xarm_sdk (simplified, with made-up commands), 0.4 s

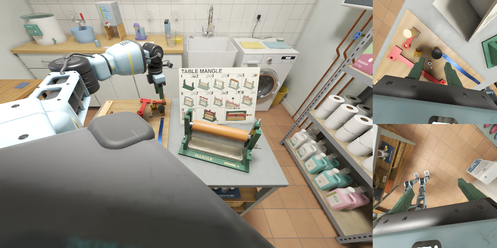R 307 -344 328, -1 0 -100, 0 -100 0, 110. L 478 605 152, 0 -1 -100, -28 -96 1, 50. Base. Head 45 46. Camera 125 57 574, 50 49 -72, 70 -71 0
right.set_servo_cartesian([306.6, -344.3, 328.1, -179.8, 0.5, 0.0])
right.set_gripper_position(850)
left.set_servo_cartesian([477.8, 605.2, 151.5, 179.5, -0.1, -16.5])
left.set_gripper_position(385)
base.move(0.0, 0.0, 0.0)
head.move(44.5, 45.8)

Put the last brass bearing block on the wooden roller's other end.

right.set_servo_cartesian([306.8, -344.4, 328.0, -179.9, 0.5, 0.0])
left.set_servo_cartesian([466.8, 665.5, 117.0, 179.9, 0.0, -21.6])
base.move(0.0, 0.1, 0.0)
head.move(44.4, 45.8)
